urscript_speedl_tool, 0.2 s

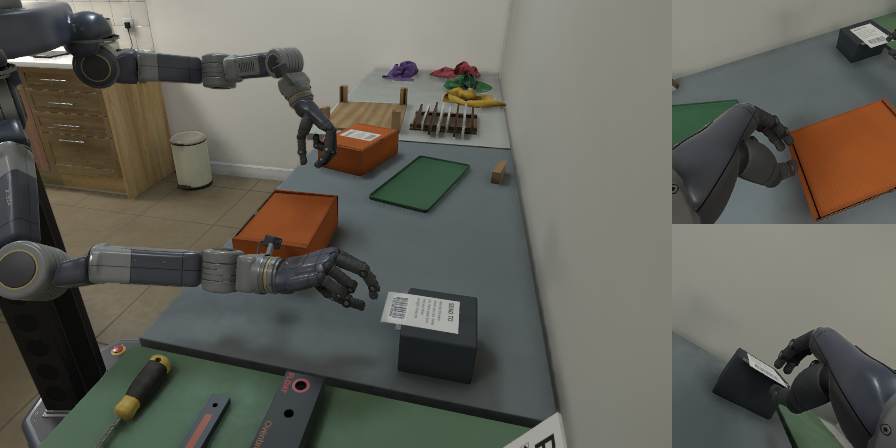R 41 450 581, 81 55 -21, 53 -83 -15, 22, tips 15 29 124, 24 65 126, 6 66 126, -10 40 66, -22 39 59. L -59 380 994, -22 90 -38, -96 -14 23, 18, tips 15 -30 125, 24 -64 125, 6 -64 125, -10 -40 66, -21 -39 59. Base. Camera 539, 0 48 88, 100 1 0

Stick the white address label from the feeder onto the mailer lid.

speedl(in_tool([0.003, -0.005, 0.082, -0.19, 0.01, -0.01]), a=5) # right
rq_move(197) # right
set_thumb([0.000, 0.000, 0.000]) # right
set_index([0.000, 0.000, 0.000]) # right
set_middle([0.000, 0.000, 0.000]) # right
set_ring([0.000, 0.000, 0.000]) # right
set_little([0.000, 0.000, 0.000]) # right
speedl(in_tool([0.000, 0.000, 0.000, 0.00, 0.00, 0.00]), a=5) # left
rq_move(205) # left
set_thumb([0.000, 0.000, 0.000]) # left
set_index([0.000, 0.000, 0.000]) # left
set_middle([0.000, 0.000, 0.000]) # left
set_ring([0.000, 0.000, 0.000]) # left
set_little([0.000, 0.000, 0.000]) # left
set_base([0.000, 0.000, 0.00])
